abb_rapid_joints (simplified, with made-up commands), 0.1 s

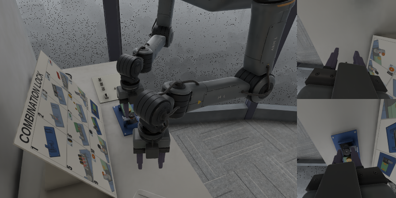R joints 3 0 -50 95 15 -97 -53, 322 41 68, 0 0 -100, 100 -5 0, 29. L joints -14 3 3 114 18 -101 51, 347 300 90, 0 0 -100, 95 -32 0, 49. Torso joints 562. Base. Camera 495 633 595, -31 -74 -60, -93 37 2
T_ROB_R: MoveAbsJ [2.5,-0.2,-50.0,95.1,15.3,-97.0,-52.5], v10, fine, tool0;
T_ROB_R: g_MoveTo 29.0;
T_ROB_L: MoveAbsJ [-13.6,2.7,3.0,113.6,18.2,-100.6,51.5], v10, fine, tool0;
T_ROB_L: g_MoveTo 48.6;
Set_torso [561.9];
Set_base [0.0,0.0,0.0];

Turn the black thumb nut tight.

T_ROB_R: MoveAbsJ [1.4,-1.0,-46.4,95.3,2.9,-96.9,-69.8], v150, fine, tool0;
Set_base [0.0,0.1,0.0];
